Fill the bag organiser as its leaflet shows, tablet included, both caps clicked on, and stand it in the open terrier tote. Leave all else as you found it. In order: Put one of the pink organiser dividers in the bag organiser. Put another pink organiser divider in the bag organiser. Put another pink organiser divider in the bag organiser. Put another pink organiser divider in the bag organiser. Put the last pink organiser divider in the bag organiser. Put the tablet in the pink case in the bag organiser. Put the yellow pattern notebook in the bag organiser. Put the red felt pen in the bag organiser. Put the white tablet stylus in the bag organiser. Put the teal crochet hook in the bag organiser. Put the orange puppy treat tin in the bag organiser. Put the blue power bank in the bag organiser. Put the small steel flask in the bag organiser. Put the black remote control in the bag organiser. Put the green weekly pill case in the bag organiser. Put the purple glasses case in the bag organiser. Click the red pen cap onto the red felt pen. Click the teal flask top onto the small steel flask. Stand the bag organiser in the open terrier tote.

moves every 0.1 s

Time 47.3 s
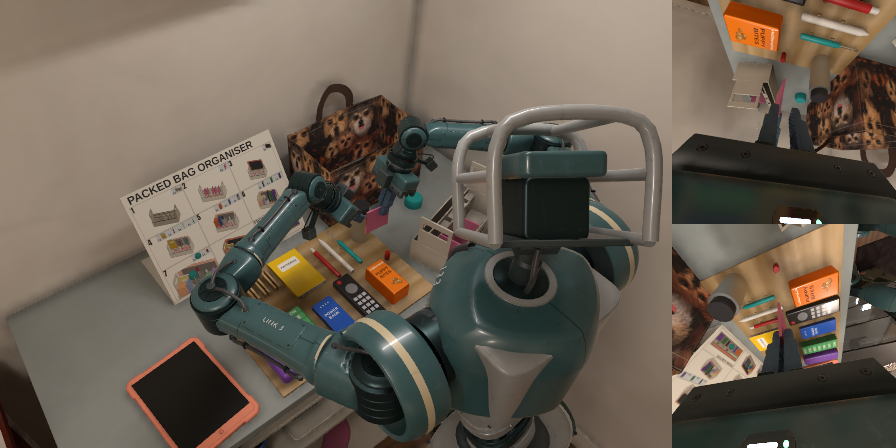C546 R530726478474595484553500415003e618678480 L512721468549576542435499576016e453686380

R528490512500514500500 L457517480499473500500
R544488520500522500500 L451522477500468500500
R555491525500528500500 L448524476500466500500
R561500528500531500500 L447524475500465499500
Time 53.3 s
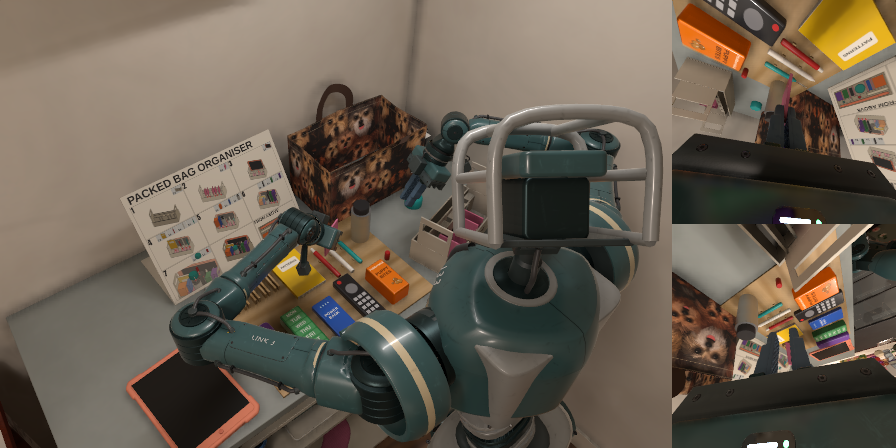C546 R543723485457588480538498408016e638678476 L500734466531577556413499550003e447687369

R465480485500482503500 L557481521500533499500
R479487491500489502500 L550483518500529500500
R491495496500495501500 L539487513501522500500
L524492508501514500500
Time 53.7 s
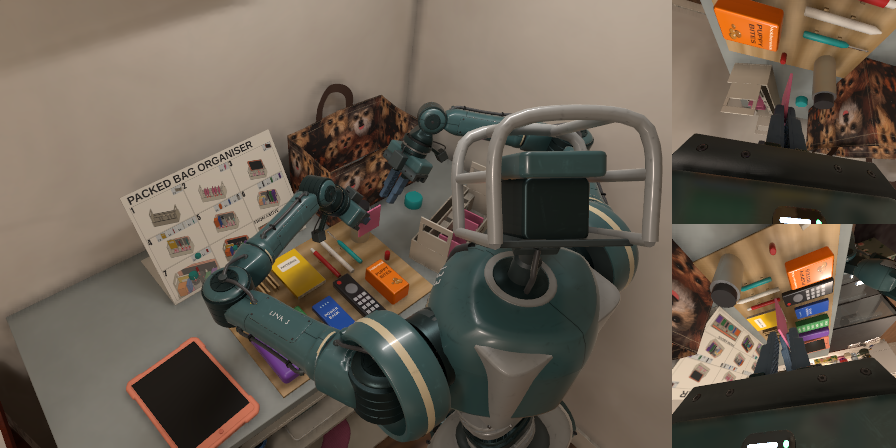C546 R533717480459587472555499417016e628677479 L520727473551577538440500580003e457687386

L510496503
hold
L499500500500500500500
hold
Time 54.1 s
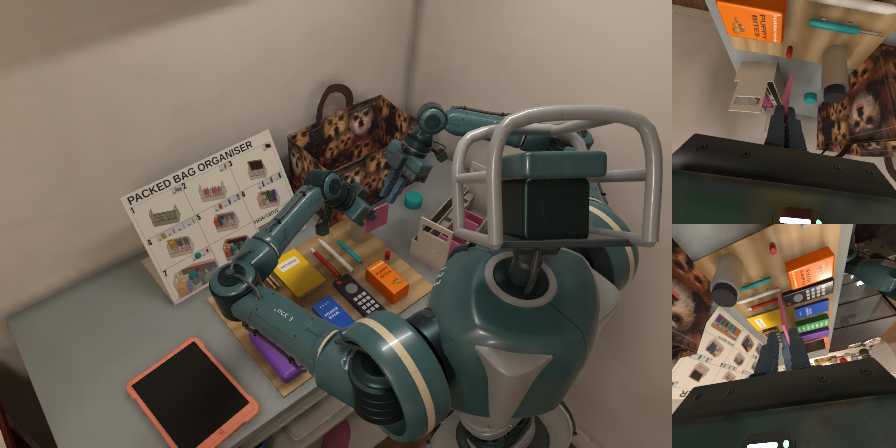C546 R532717480458587472555500416016e628677479 L523726474553577536445499583003e459687388

hold
hold
R497510497500500501500
R493519494
